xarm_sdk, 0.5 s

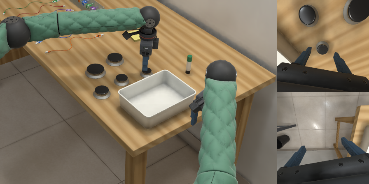R 736 -502 184, 0 0 -100, 0 100 0, 110. L 1013 -24 62, 0 0 -100, 83 56 1, 69. Camera -206 -969 1150, 61 49 -63, 65 -76 4
right.set_servo_cartesian([736.3, -502.2, 183.8, 180.0, -0.1, -180.0])
right.set_gripper_position(850)
left.set_servo_cartesian([1012.7, -24.3, 61.8, 179.7, 0.0, 124.0])
left.set_gripper_position(534)

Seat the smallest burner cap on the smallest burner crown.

right.set_servo_cartesian([735.8, -502.4, 184.0, 180.0, -0.1, -180.0])
left.set_servo_cartesian([1002.2, -8.7, 134.1, 179.7, -0.1, 124.0])
left.set_gripper_position(697)
